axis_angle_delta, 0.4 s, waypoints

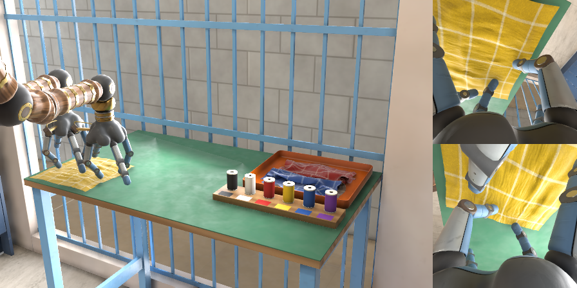R 734 14 -2, 0 0 -100, 89 -46 0, 50, tips 0 -33 178, 146 0 158, 1 36 178, -146 0 157. L 737 203 0, 0 0 -100, -89 46 0, 53, tips 0 37 179, 146 0 157, 0 -37 179, -146 0 157. Base. Camera -390 -1065 618, 81 48 -33, 51 -86 -2

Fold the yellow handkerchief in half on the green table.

right position: -0.3 0.3 0.5; rotation: 0.24 -0.64 0.73 0.7; gripper: 7.0; thumb: 0.0 -1.2 0.1; index: 0.0 0.0 0.0; middle: -0.1 0.8 0.1; ring: 0.1 0.0 0.0
left position: -0.5 0.3 0.6; rotation: 0.15 -0.64 0.76 0.7; gripper: 6.9; thumb: 0.0 0.8 0.0; index: 0.0 0.0 0.0; middle: 0.0 -0.7 0.0; ring: 0.0 0.0 0.0
base: 0.0 0.0 0.0
